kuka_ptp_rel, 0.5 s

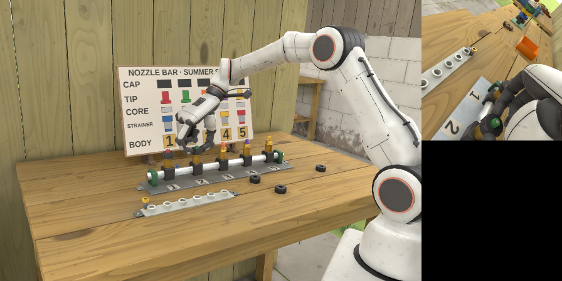R joints 24 34 76 13 90 -130, 670 -118 87, 1 2 -100, 38 92 2, 14, tips 24 40 154, 25 91 156, 9 61 100, -14 57 89, -30 56 80. Torso joints 426. Base. Camera 77 825 467, 48 -83 -29, -86 -51 5

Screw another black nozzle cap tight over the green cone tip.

PTP_REL {A1 -3.06, A2 -15.90, A3 23.36, A4 13.84, A5 -42.10, A6 47.43}
GRIP(0.3)
SET_index({index_x 0.2, index_y -1.2, index_z -0.4})
SET_middle({middle_x 1.0, middle_y -0.5, middle_z -5.1})
SET_ring({ring_x 0.3, ring_y 0.8, ring_z -5.0})
SET_little({little_x -0.7, little_y 1.1, little_z -3.8})
